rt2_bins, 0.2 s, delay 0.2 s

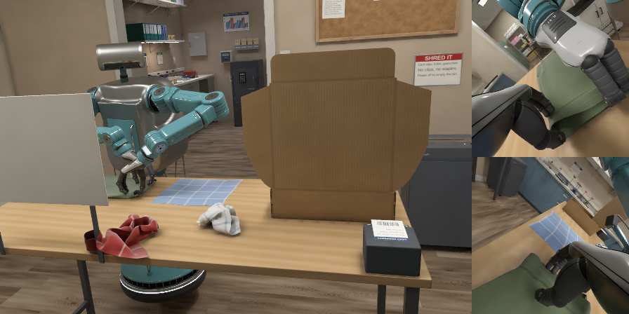R 295 277 26, 0 -1 -100, -31 95 -1, 42, tips 15 18 124, 21 75 126, 4 75 125. L 398 334 30, 3 -5 -100, -49 87 -6, 42, tips 15 -18 124, 21 -76 125, 4 -76 125. Base. Camera 1342 1501 536, -78 -56 -27, -56 82 -7

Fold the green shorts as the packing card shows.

0 124 129 140 128 128 116 122 128 128 128 128 128 128 128 128 128 129 129 140 128 128 128 122 128 128 128 128 128 128 128 128 128 128 128 128
